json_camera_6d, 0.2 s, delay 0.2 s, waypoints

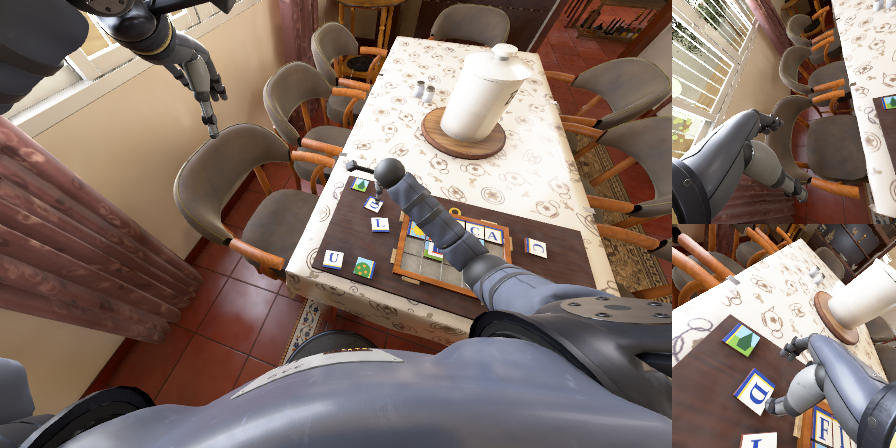R 153 -111 758, 1 51 86, 35 -81 47, 70, tips 15 4 124, 24 89 125, 7 90 125, -10 40 66, -21 39 59. L -215 -204 404, 0 54 84, 18 83 -53, 96, tips 15 12 123, 21 -106 124, 4 -106 125, -13 -107 122, -28 -104 102. Base. Camera 652, 0 -54 -84
{"right": {"position": [0.153, -0.111, 0.758], "rotation": [-0.938, -0.291, 0.187, 0.346, -0.810, 0.474], "gripper": 0.070, "thumb": [0.015, 0.004, 0.124], "index": [0.024, 0.089, 0.125], "middle": [0.007, 0.090, 0.125], "ring": [-0.010, 0.040, 0.066], "little": [-0.021, 0.039, 0.059]}, "left": {"position": [-0.215, -0.204, 0.404], "rotation": [0.984, -0.150, 0.096, 0.178, 0.831, -0.527], "gripper": 0.096, "thumb": [0.015, 0.012, 0.123], "index": [0.021, -0.106, 0.124], "middle": [0.004, -0.106, 0.125], "ring": [-0.013, -0.107, 0.122], "little": [-0.028, -0.104, 0.102]}, "base": [0.000, 0.000, 0.000]}

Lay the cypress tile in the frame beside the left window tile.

{"right": {"position": [0.120, -0.140, 0.784], "rotation": [-0.947, -0.272, 0.173, 0.320, -0.850, 0.419], "gripper": 0.070, "thumb": [0.016, 0.004, 0.124], "index": [0.024, 0.089, 0.125], "middle": [0.007, 0.090, 0.125], "ring": [-0.010, 0.040, 0.065], "little": [-0.021, 0.039, 0.059]}, "left": {"position": [-0.215, -0.204, 0.404], "rotation": [0.984, -0.150, 0.095, 0.178, 0.831, -0.528], "gripper": 0.096, "thumb": [0.015, 0.012, 0.123], "index": [0.021, -0.106, 0.124], "middle": [0.004, -0.106, 0.125], "ring": [-0.013, -0.107, 0.122], "little": [-0.028, -0.104, 0.102]}, "base": [0.000, 0.000, 0.001]}
